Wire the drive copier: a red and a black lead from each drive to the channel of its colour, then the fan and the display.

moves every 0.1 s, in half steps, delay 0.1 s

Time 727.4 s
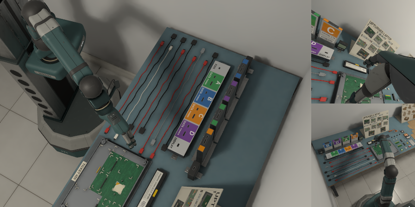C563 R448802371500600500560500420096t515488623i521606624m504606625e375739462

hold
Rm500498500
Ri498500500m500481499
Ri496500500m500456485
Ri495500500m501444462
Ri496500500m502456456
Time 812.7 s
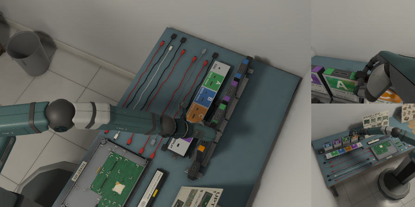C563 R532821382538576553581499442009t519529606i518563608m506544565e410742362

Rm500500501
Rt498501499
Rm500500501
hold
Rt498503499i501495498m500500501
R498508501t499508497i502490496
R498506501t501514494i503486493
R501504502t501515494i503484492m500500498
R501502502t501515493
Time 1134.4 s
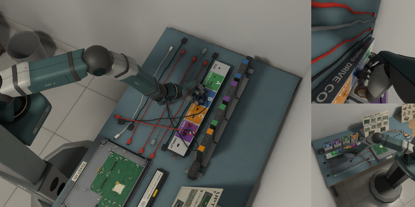C563 R528845425576551460545503589008t516531606i519562609m506545563e435738409

hold
hold
R494516499503502501500t505522488i504478486
R492516498506502499500t506525486i505476484
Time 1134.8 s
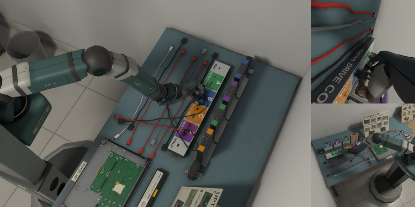C563 R528845425576552460545502589008t516531606i519562609m506545563e435738409

R492520498505502497500t506525485i505475483
R492522498503502498500
R492522498503502501500t506525485
R492522498501500502500
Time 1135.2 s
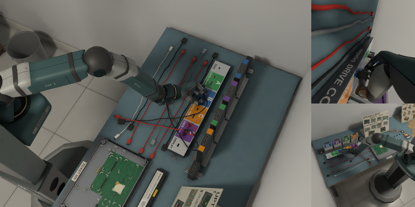C563 R528846425577551461547497588007t515531606i518562608m506545563e435739409

hold
hold
R494520499501500502500t506526484i506473482
R496518500503500501500t506527483i506473481
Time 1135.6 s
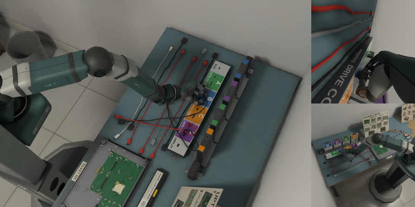C563 R528846425577552462547496588007t514531606i518562608m506545563e435739408

R496518500503500498500t507527483
R496520500503500498500
R494520501504502500500
R494522501504500500500
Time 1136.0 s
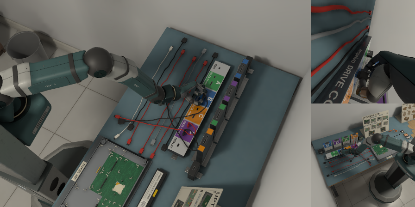C563 R528846425577552462548492587007t513532606i518562608m506545563e435740408

hold
hold
R497514502493498504500t508525484i506474482m500500499
R498508501488496507500t507522488i505477486
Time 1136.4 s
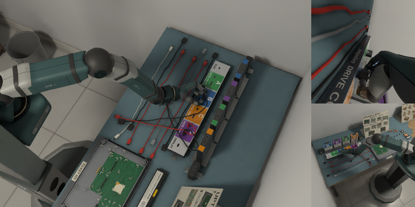C563 R528846425577551462548492587007t513532606i518562608m506545563e435740408

R500502500485494509500t506518491i504480489
R500500500480492510500t505516492i504482491
R500500500480490510500t503515492i503484491
R499502503480490510500t502514493i503485492
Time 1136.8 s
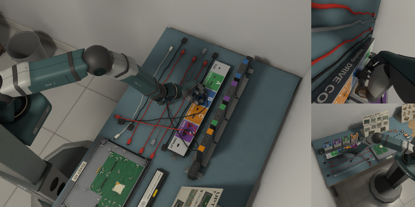C563 R528845425576552460544506590008t516531607i518562609m506545562e435737409

R499502503482490509500t502513493
R499502503485492507500t502512494i503486493
R498504501490494504500
Rt501512495
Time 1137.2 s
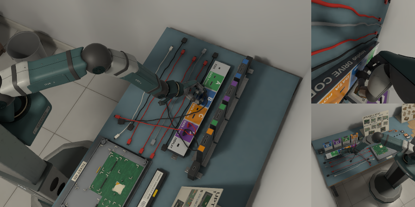C563 R528845425576551459538518591008t517531607i518563609m506545562e435735409

Rt501511495
Ri502486493
Rt500511495
hold
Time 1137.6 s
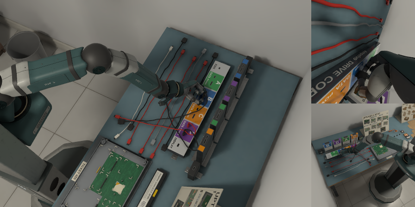C563 R528845425576551458538518591008t517531606i519563610m506545562e435735409

hold
hold
R499500503502500499500
R500498504503502498500
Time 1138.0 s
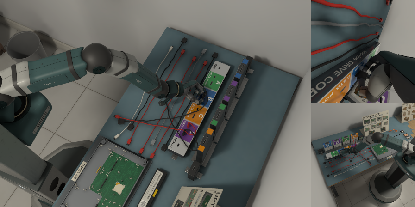C563 R528845425576551458538518591008t516531606i519563610m506545562e435735409

R500498504505502497500
R501498506505502497500
R501500506507504496500
R500500504509504495500
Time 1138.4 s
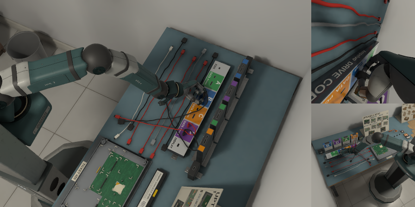C563 R528845425576551459540513591008t516530607i520562610m506545562e435736409

R500500504507502496500
hold
hold
hold
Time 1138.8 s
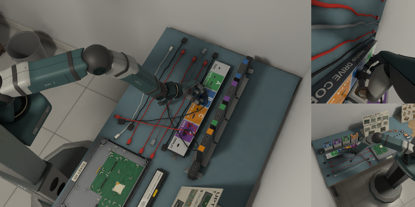C563 R528845425576551460542510590008t515530607i520562610m506545562e435737409

R500498504
hold
hold
hold
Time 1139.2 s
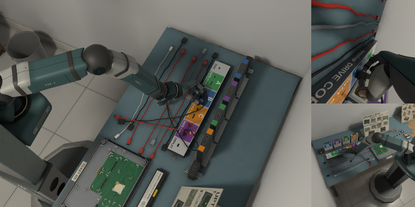C563 R528845426576551460542510590008t515530607i520562610m506545562e435736409

R499498503500500500500
R500498500
R500498500498500501500
R498496501
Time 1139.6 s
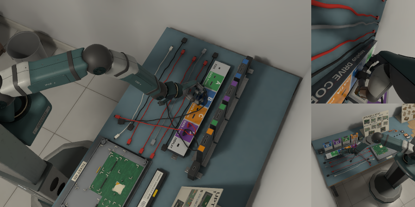C563 R528845425576551459541511590008t515530607i520562610m506545562e435736409

hold
R499496503
R500498504
hold
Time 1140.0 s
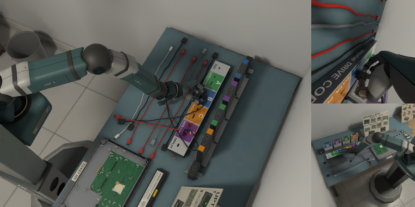C563 R528845426576551459541511590008t515530607i520562610m506545562e435736409

R499500503500500500500
hold
hold
hold
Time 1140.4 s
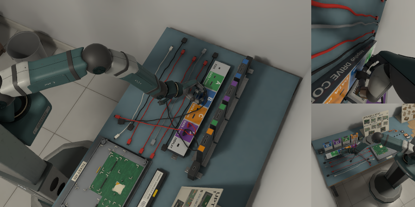C563 R528845426576551460541511591008t514530607i520562610m506545562e435736409

R500500500505502497500
R500500500510504494500
R500502500510504494500
hold
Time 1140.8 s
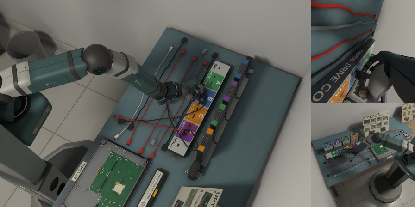C563 R528845426577550460543504590008t514530607i520562610m506545562e435737409

R501502502
R501502502503502498500
R501504502507502496500
R500504500509504495500
